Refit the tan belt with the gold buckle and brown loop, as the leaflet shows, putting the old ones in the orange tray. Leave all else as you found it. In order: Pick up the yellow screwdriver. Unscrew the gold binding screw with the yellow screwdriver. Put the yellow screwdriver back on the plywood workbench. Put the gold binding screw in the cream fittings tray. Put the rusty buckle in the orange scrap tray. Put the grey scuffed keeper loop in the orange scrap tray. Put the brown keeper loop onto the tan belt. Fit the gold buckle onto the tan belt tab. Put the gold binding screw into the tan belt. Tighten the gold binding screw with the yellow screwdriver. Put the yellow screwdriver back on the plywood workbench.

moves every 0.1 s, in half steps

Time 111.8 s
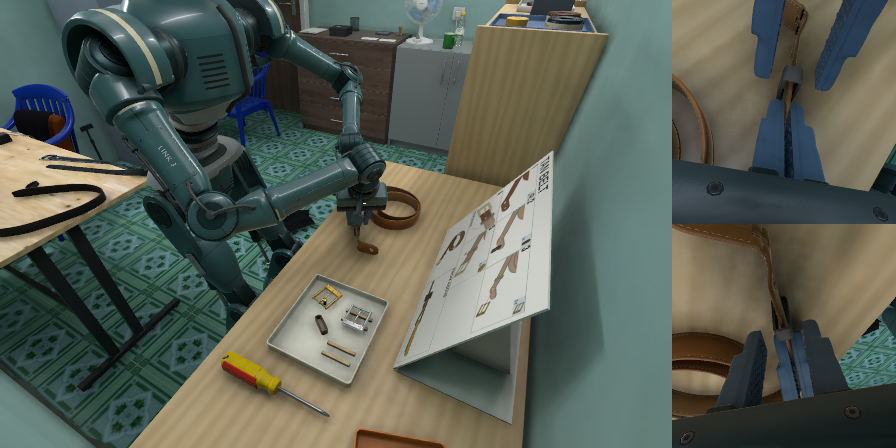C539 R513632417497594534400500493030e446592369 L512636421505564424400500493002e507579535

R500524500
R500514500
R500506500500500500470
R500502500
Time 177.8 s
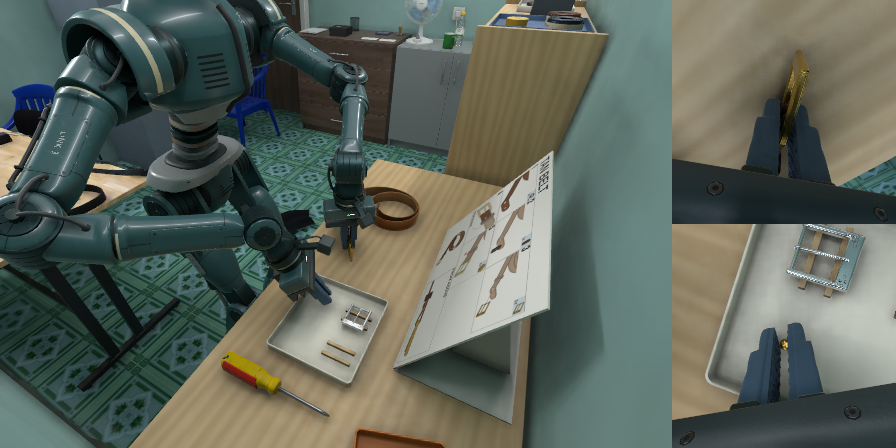C539 R496636360549587503507500400008e399571335 L506638401500600500401500485008e506565474

R500498500 L500474500
R500494500 L504458502500498500500
R500488500 L508448504500496500500
R500482500500498498500 L518446511500490500500
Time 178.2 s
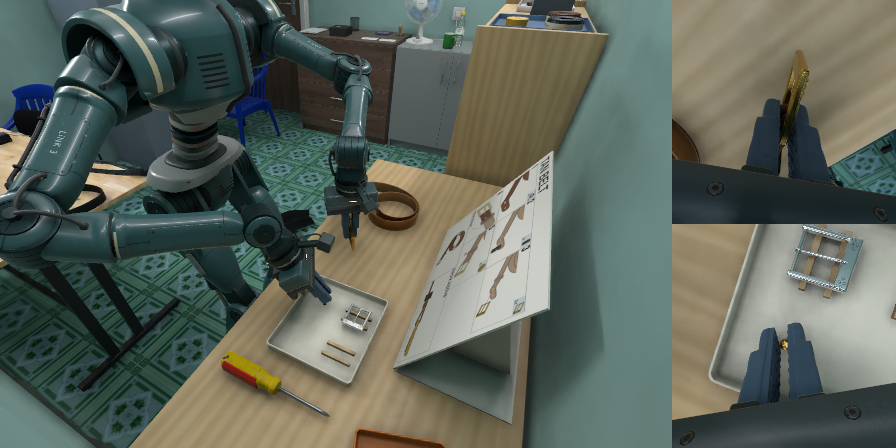C539 R496634360550587503507500400008e399570335 L507629402500600500402500482008e509561475

R498476498498494496500 L527448515500484500500
R498468498494484490500 L535452522500478500500
R498464502491474486500 L539458524500476500500
R499464512487464479500 L539460524502478500500
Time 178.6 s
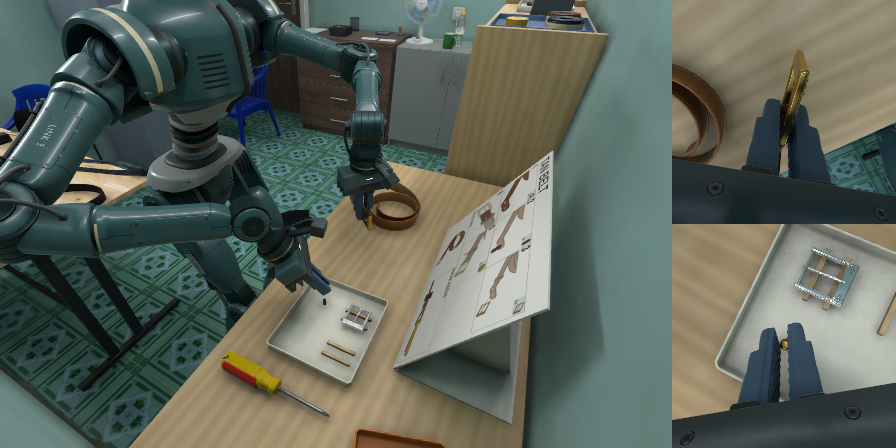C539 R495628360555583506518495402008e395566333 L514620406500600499405500468008e513555481

R503468522485456473500 L535466522502480500500
R509476534481450469500 L525476515500484498500
R514482545477446465500 L516486509500490500500
R516486553478446463500 L508494504502496500500
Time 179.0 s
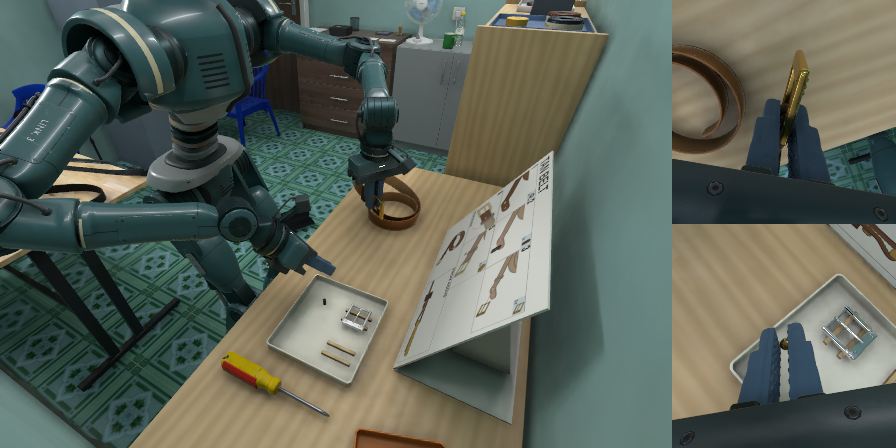C539 R498621369570568520552469420008e391563333 L520614409500600500410500457008e515552484

R516488555478446461500
R516488553478448461500
R516486551480452461500
R512488543483462465500
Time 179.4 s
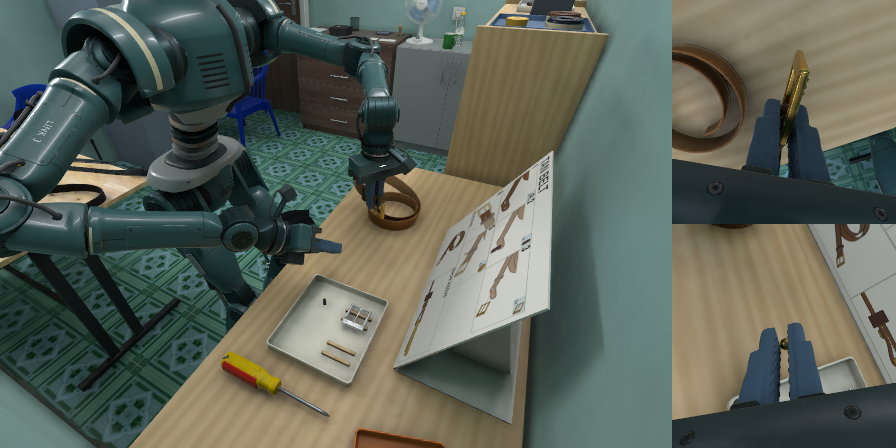C539 R501618380577551538563441450008e393563332 L521614409500600500410500457008e515552484

R509492530487474473500
R507492528491478478500
R507492528491478478500
R511490532485474469500
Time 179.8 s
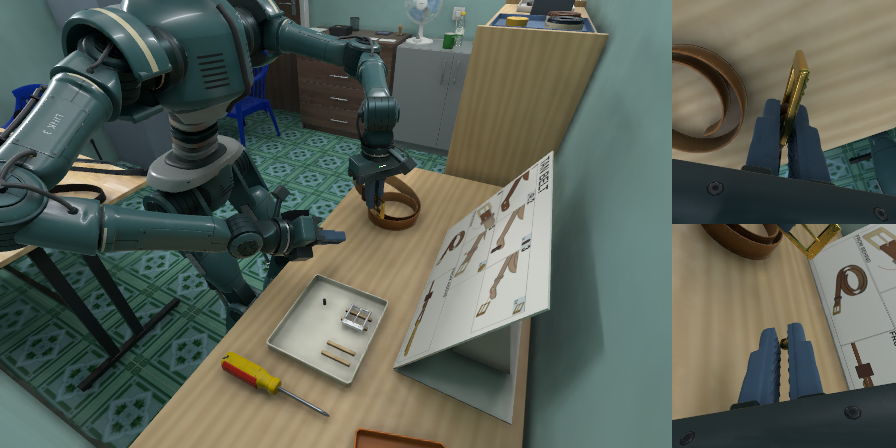C539 R503616387578540548558425467008e400558330 L521614409500600500410500457008e515552484

R508490546484466459500e558482499
R508488552484462453500e556494502
R510484554484462451500
R512488555486468453500
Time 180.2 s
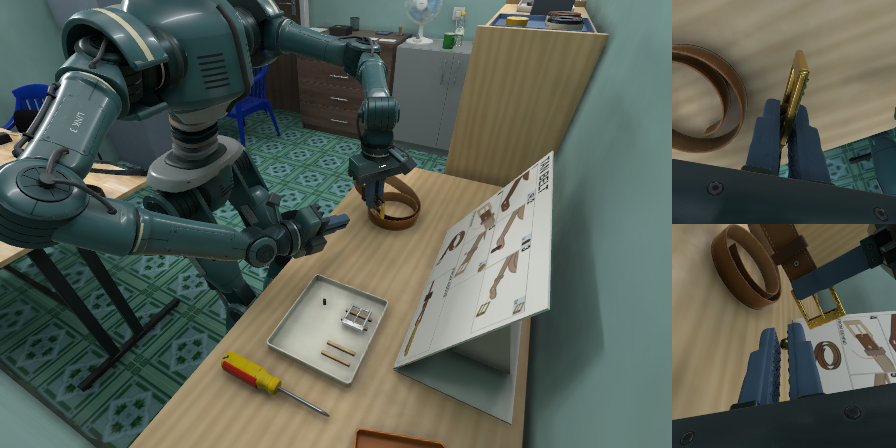C539 R505613398573519565533406491008e412557331 L521614409500600500410500457008e515552484

R514488551488472455500
R520490545492476462500
R526492541495478468500
R525496531497484476500
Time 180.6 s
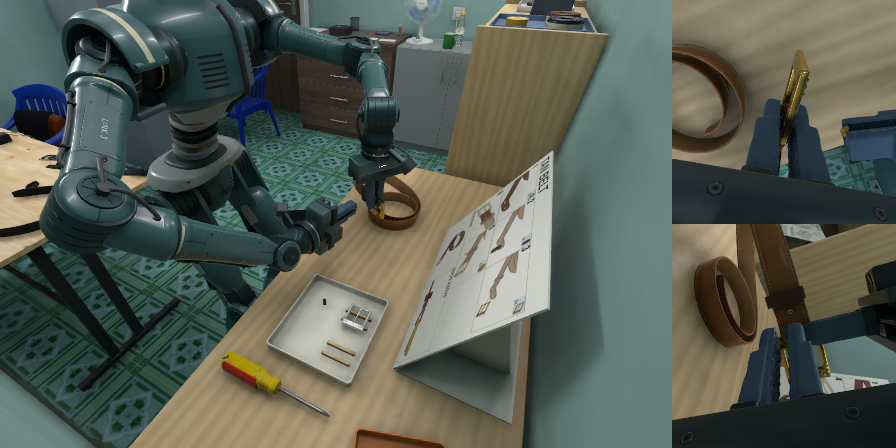C539 R509611407565505576508400499008e422563335 L521614409500600500410500457008e515552484

R521498523499490484500
R515498515
R508498506500498498500
hold
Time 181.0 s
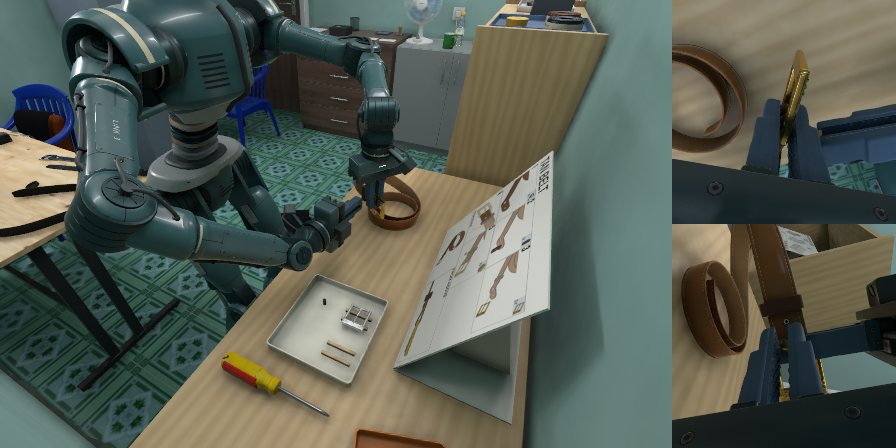C539 R513611411561500579500400500008e427565337 L521614409500600500410500457008e515552484

hold
hold
R502500504
R502500508
R501500514
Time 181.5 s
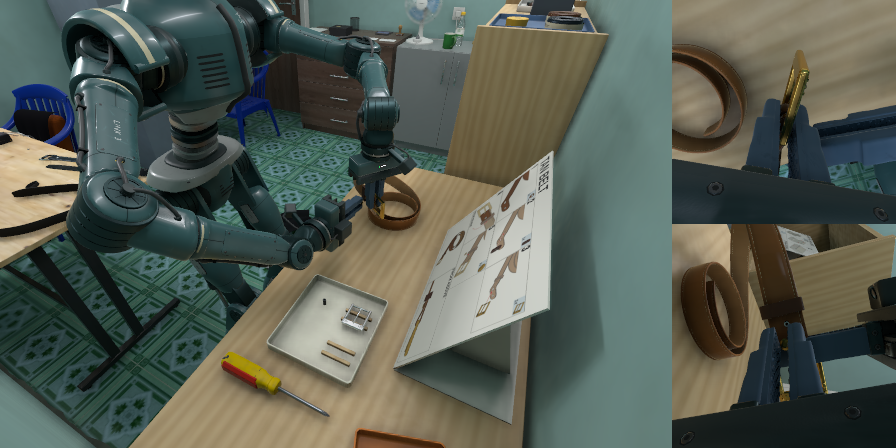C539 R513611411561501579501400500008e428565337 L521614409500600500410500457008e515552484

R503498520
R505498522
R505498518
R505498512
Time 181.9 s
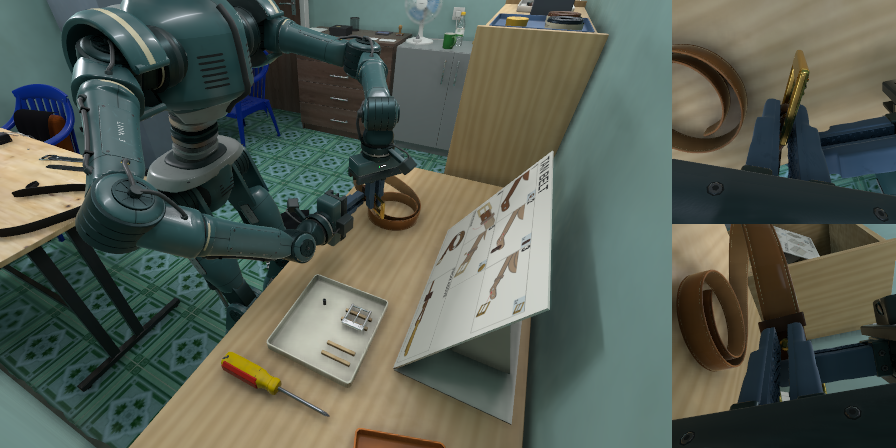C539 R514611416561501579500400500008e429566339 L521614409500600500410500457008e515552484

R506500508
hold
hold
R500500500
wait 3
R502500500
R504500502
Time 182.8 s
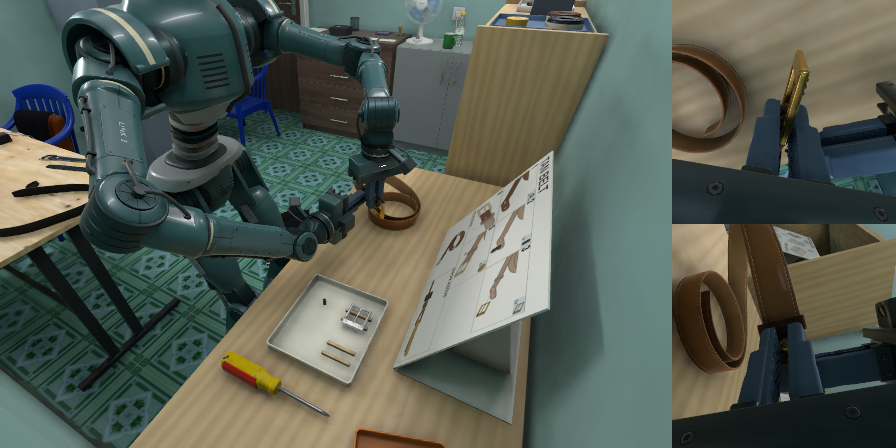C539 R515611417561501579501400500008e430567339 L521614409500600500410500457008e515552484

R504500502
R504500500
R504500500
hold
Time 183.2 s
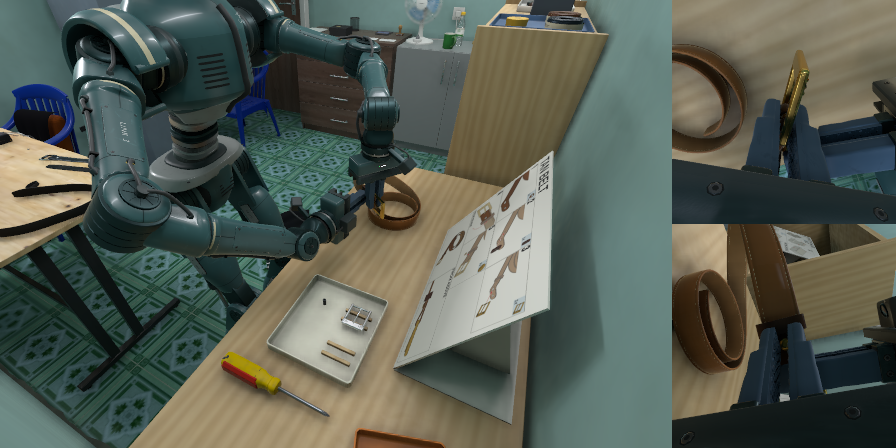C539 R516611417561501579500400500008e431567340 L521614409500600500410500457008e515552484

R502500502
R504500502
R504500502
hold
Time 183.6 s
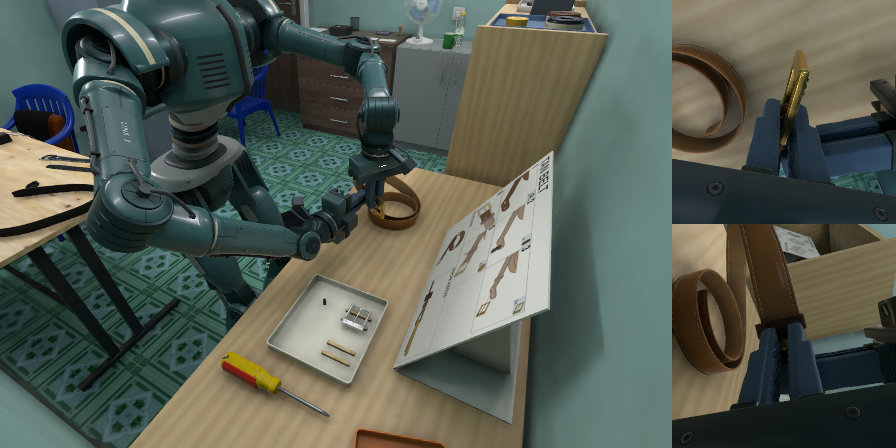C539 R516611417561501579501400500008e431567340 L521614410500600500410500457008e515552484

R504500502
hold
R498500500
L498500500
